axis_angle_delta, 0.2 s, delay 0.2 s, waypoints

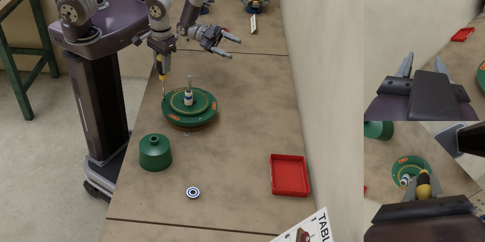R 328 -91 220, -1 1 -100, -98 20 1, 30. L 462 164 214, 100 -6 -7, -9 -76 -64, 56. Base. Camera 1015 -925 944, -44 60 -67, 81 58 -1

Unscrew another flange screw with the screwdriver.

right position: 0.1 -0.1 -0.4; rotation: 0.01 0.00 1.00 55.4; gripper: 2.0
left position: 0.0 0.0 0.0
base: 0.0 0.0 0.0
